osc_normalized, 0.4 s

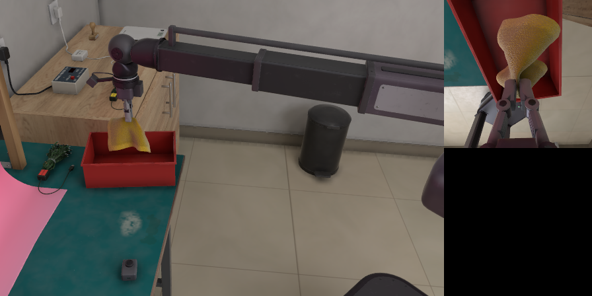R 809 524 935, -1 0 -100, 72 -70 0, 4. Camera -91 1018 1531, 60 -57 -57, -66 -75 6

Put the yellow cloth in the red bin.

[0.000, 0.001, -0.261, 0.000, 0.000, 0.000, 1.00]
